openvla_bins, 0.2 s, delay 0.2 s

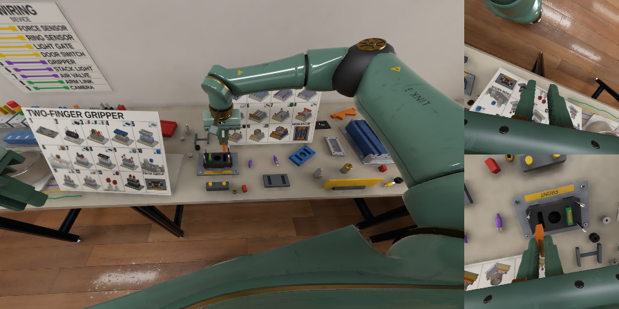R -30 -49 556, 0 60 80, -100 4 -2, 9. L -347 78 261, 0 61 79, -97 19 -15, 19. Base. Camera 550, 0 -61 -80

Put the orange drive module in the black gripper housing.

127 138 138 128 129 129 0 128 128 128 128 128 128 44 128 128 128
